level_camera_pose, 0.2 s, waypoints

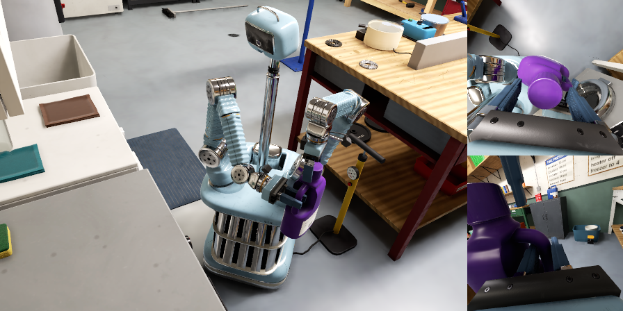R 271 872 846, 84 2 -54, -54 0 -84, 27. L 303 781 907, 7 100 0, -45 3 -89, 90. Camera 845, 4 63 78, 100 -6 0
R568718462584502446446500416027 L576695477507600500455503411090

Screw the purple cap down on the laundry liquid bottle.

R568717462584500446446504416000 L576695477507600501504501400090
